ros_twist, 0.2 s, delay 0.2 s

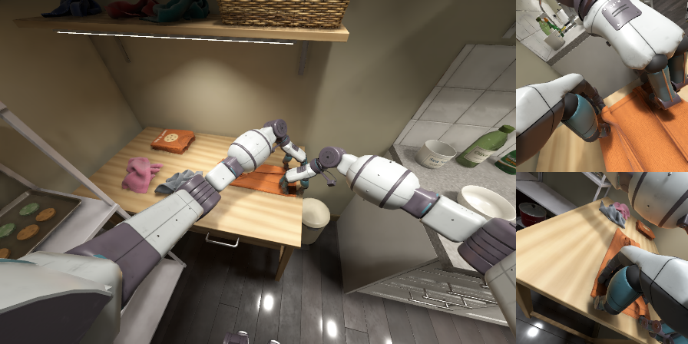R 651 -44 843, -1 1 -100, 0 100 1, 32, tips 22 32 153, 30 84 155, 6 84 154. L 787 -36 843, 1 1 -100, 0 100 1, 32, tips 21 -32 153, 30 -84 155, 6 -84 154. Base. Head 12 48. Camera 149 16 1508, 66 14 -74, 21 -98 0

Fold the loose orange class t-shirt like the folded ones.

right_twist: {linear: {x: 0.001, y: 0.010, z: 0.003}, angular: {x: 0.00, y: 0.00, z: 0.00}}
right_gripper: {position: 0.000}
right_thumb: {thumb_x: 0.007, thumb_y: 0.081, thumb_z: -0.022}
right_index: {index_x: 0.000, index_y: -0.052, index_z: -0.013}
right_middle: {middle_x: 0.000, middle_y: -0.029, middle_z: -0.008}
left_twist: {linear: {x: -0.002, y: 0.008, z: 0.000}, angular: {x: 0.00, y: 0.00, z: 0.00}}
left_gripper: {position: 0.002}
left_thumb: {thumb_x: 0.009, thumb_y: -0.071, thumb_z: -0.024}
left_index: {index_x: 0.000, index_y: 0.045, index_z: -0.010}
left_middle: {middle_x: 0.000, middle_y: 0.024, middle_z: -0.006}
cmd_vel: {linear: {x: 0.000, y: 0.000}, angular: {z: 0.00}}
head: {pan: 0.00, tilt: 0.00}
